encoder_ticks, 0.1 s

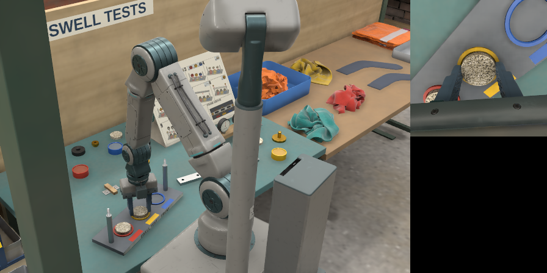R joints 4 36 -3 132 8 12 18, 419 -41 875, 0 0 -100, -53 -85 0, 47. Torso joints 601. Base. Camera -524 888 1967, 51 -68 -53, -80 -61 2
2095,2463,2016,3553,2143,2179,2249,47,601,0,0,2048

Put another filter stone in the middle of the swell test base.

2094,2467,2017,3551,2144,2176,2249,59,601,0,0,2048
